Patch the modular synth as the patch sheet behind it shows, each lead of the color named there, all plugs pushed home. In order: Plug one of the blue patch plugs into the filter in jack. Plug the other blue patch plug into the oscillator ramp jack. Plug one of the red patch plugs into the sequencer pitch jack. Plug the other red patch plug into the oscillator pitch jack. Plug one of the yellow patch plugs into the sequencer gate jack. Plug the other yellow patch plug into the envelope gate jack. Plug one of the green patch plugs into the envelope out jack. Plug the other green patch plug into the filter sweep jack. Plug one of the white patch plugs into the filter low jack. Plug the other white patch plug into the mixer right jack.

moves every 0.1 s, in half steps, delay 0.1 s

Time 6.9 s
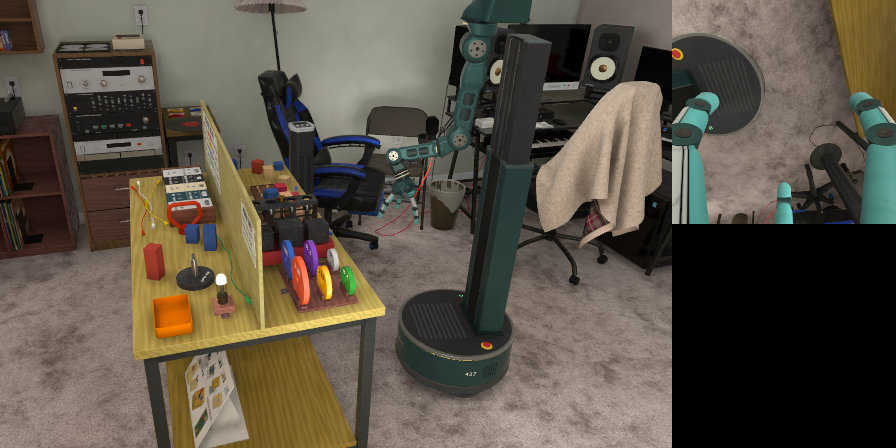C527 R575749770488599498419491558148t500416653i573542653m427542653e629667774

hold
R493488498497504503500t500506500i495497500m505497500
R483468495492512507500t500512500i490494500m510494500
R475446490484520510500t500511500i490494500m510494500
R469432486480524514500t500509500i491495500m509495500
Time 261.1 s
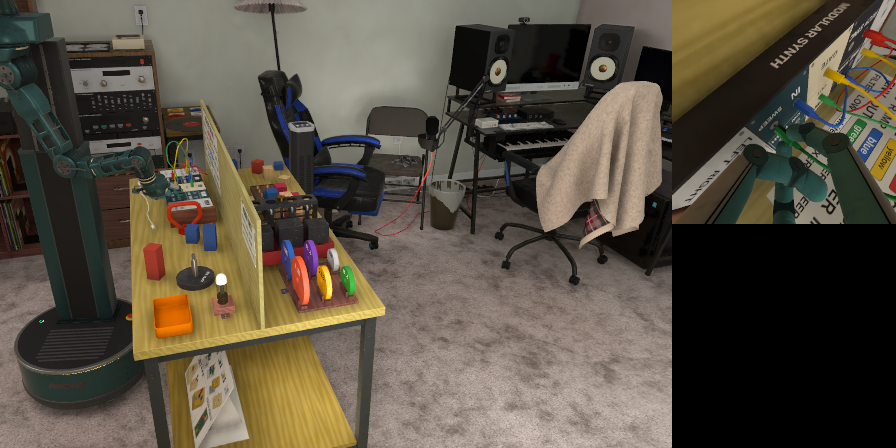C527 R354722749544558568535419546021t500529604i511506653m488507653e270683725

Rt500500501i506504500m496502500
Rt500499499m493504500
Ri507504499m493504499
Ri505503500m496503500
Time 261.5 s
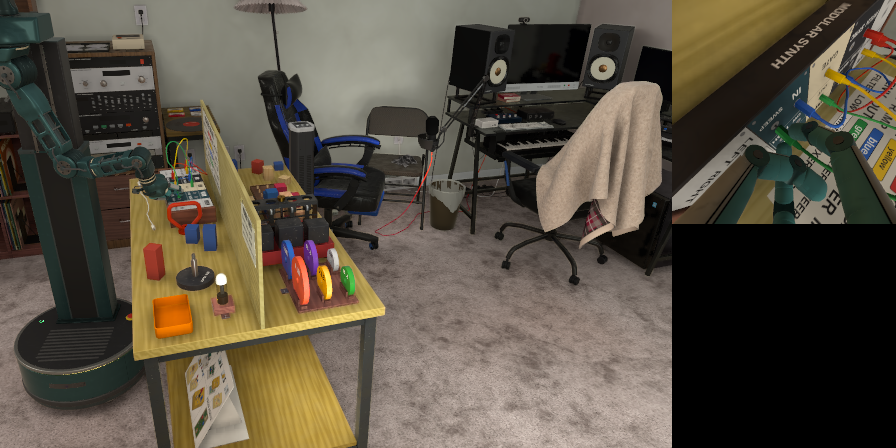C527 R354723749544558568535419546025t500529604i514508653m485509653e270683725

Ri501501500m499500500
Rm502499500
Rt500501501
hold
Rt500501502
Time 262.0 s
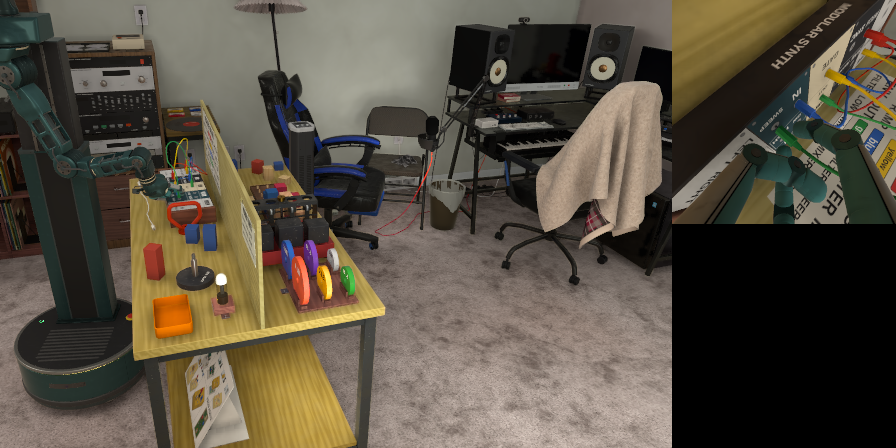C527 R354723749544558568535419547029t500529604i517510653m483510653e270683725

Rt500500503
Rt500500502
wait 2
R503494501
R503488503
R504484505
R503488503
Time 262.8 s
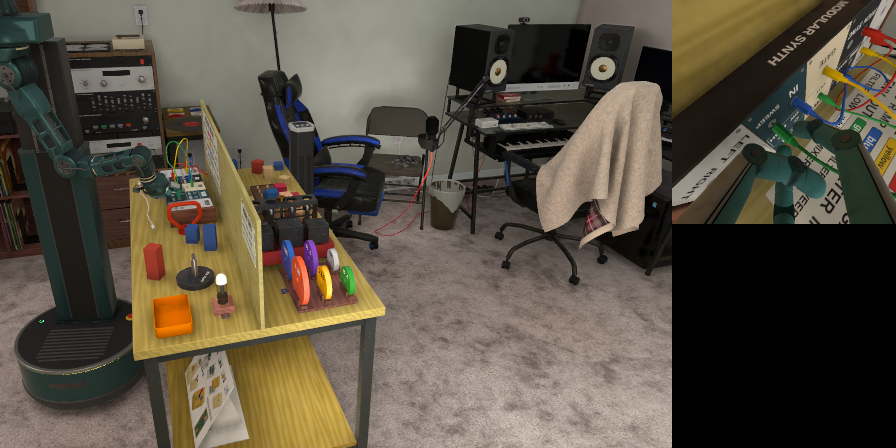C527 R355721750544558568535419547029t500529607i517510653m483510653e270683725

R503492501
hold
hold
hold
Ri493496500m507496500
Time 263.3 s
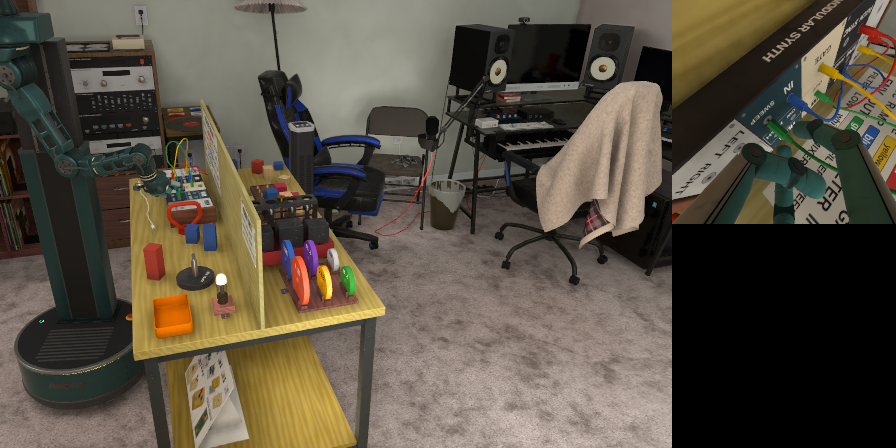C527 R355720750544558568535419547030t500529606i517510653m483510653e271683725

Ri486492493m514492493
Ri486492493m514492493
Ri487492492m513492492
Ri487492491m513492491
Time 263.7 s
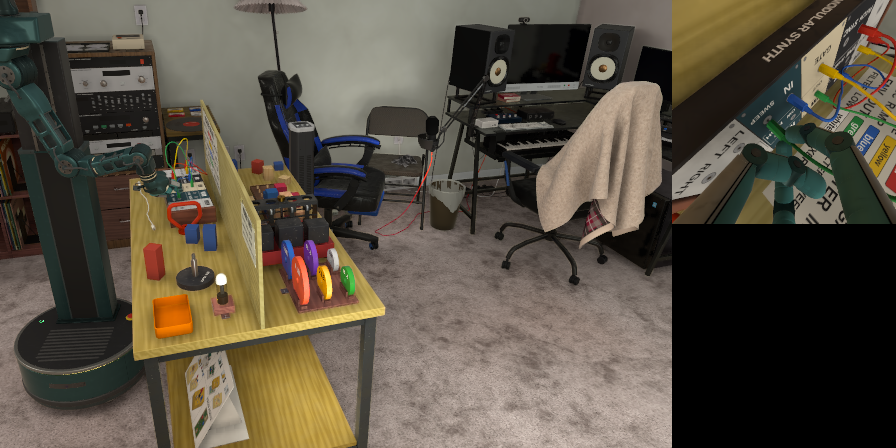C527 R355720750544558568535419547017t500529606i510506650m491505650e271683725

R500500500
Rt500500497
Rt500499497
hold
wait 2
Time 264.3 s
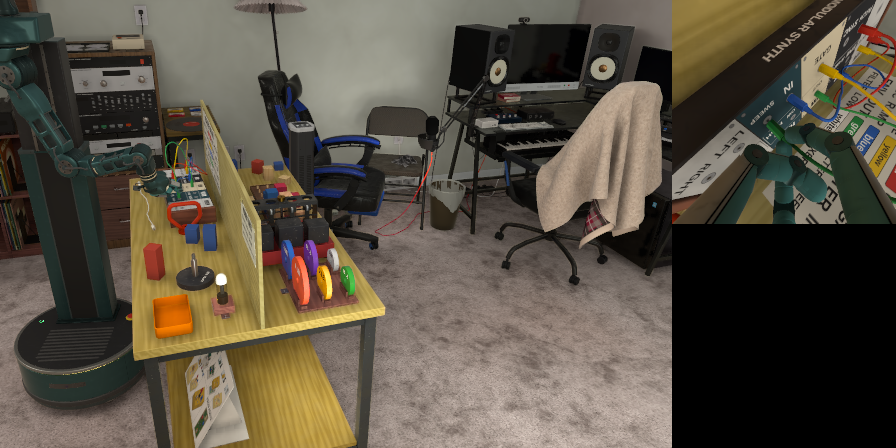C527 R355720750544558568535419547016t500528603i509505650m491505649e271683725

R500506500
R500512500
R500516500
R498518501
R498522501
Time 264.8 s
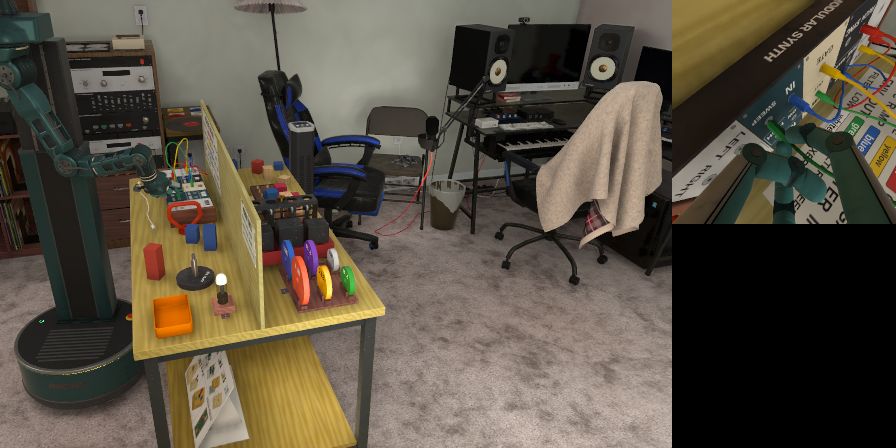C527 R355721750545558568534418546016t500528604i509505650m492505649e271683725

R498526501
R499526498
R497528497
hold
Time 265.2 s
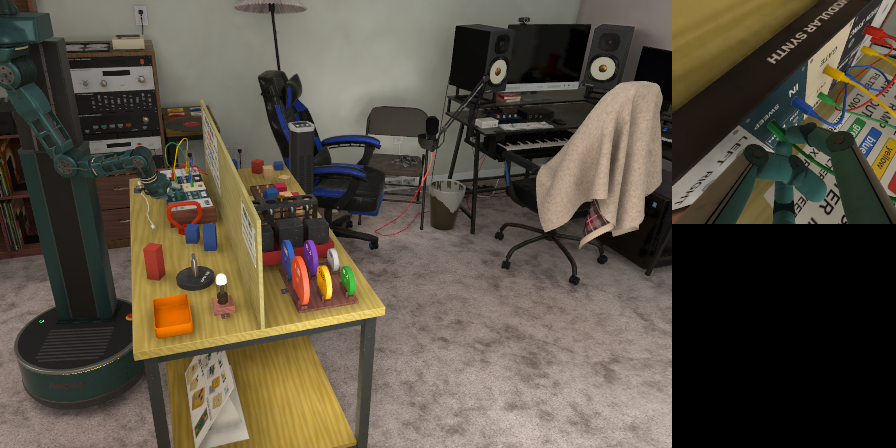C527 R356722750545557569533418546016t500528603i510506650m492505649e271683725

hold
hold
Rt500501501
Rt500501502
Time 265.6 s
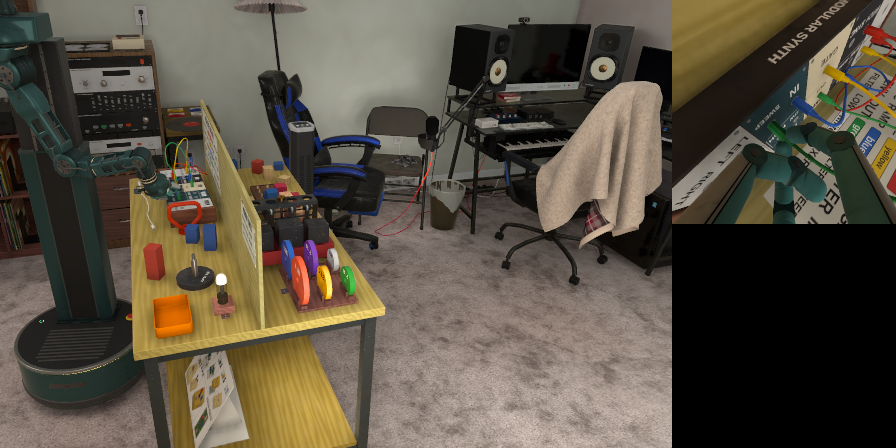C527 R356722750545556569533417546016t500528603i510506649m492505648e271683725

R497516499t500501502
R497506499
R497500499t500499498
R497496499
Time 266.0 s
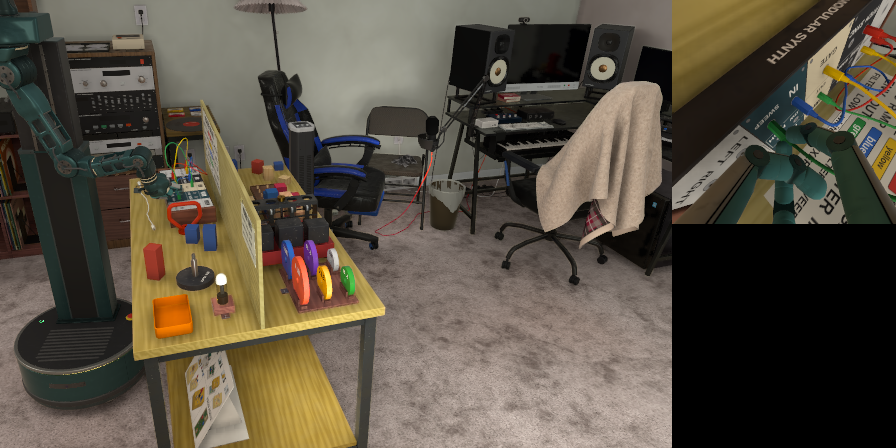C527 R355722750545558568534418546017t500529606i510506649m492505649e271683725

hold
hold
R499498498
R499498498
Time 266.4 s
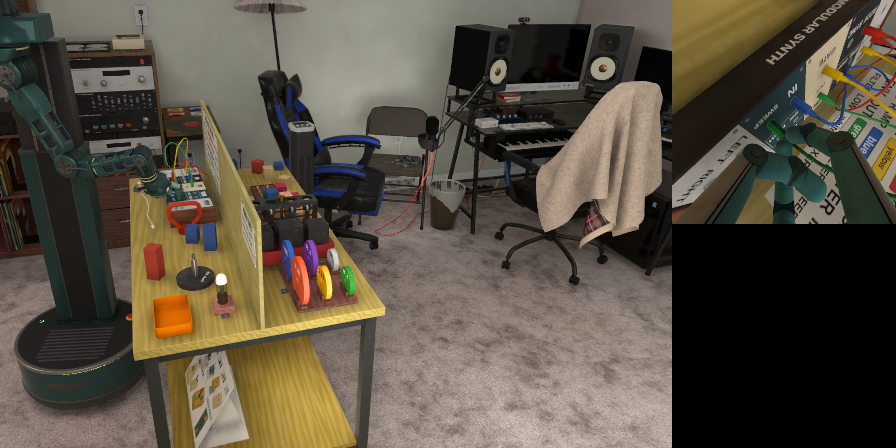C527 R355721750544558568535419547016t500528603i510506650m492505649e271683725

Rt500501501i503502499m496502499
Rt500501502i506504499m494504499
Rt500501502i506504499m494504499
Ri506504499m494504499
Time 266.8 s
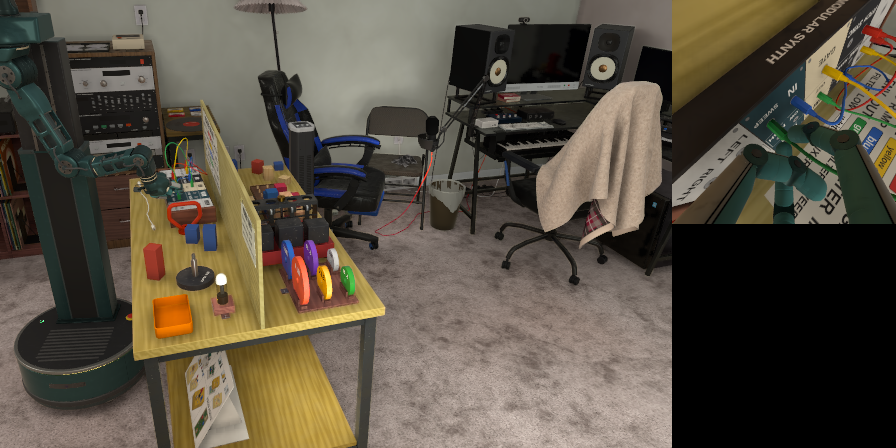C527 R355721750544558568535419547022t500529605i513508649m488507648e271683725

Rt500499498i506504502m492504502
Ri504502503m495503504
Ri501501503m499501503
Ri499500502m500500503
